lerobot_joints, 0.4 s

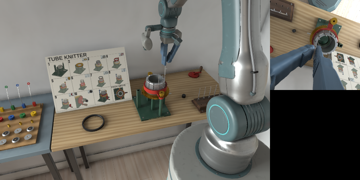R joints -19 16 114 0 49 2, 476 154 265, 2 1 -100, -29 96 0, 4. Torso joints 187. Base. Camera -370 258 727, 80 4 -60, 4 -100 -3
{"j1.pos": -19.1, "j2.pos": 16.0, "j3.pos": 113.6, "j4.pos": 0.0, "j5.pos": 49.0, "j6.pos": 2.0, "grip.pos": 4, "t1.pos": 187.3, "forward.pos": 0.0, "left.pos": 0.0, "turn_left.pos": 0.0}

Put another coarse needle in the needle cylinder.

{"j1.pos": -19.5, "j2.pos": 18.6, "j3.pos": 115.6, "j4.pos": -0.1, "j5.pos": 44.5, "j6.pos": 2.4, "grip.pos": 0, "t1.pos": 187.3, "forward.pos": 0.0, "left.pos": 0.0, "turn_left.pos": 0.0}
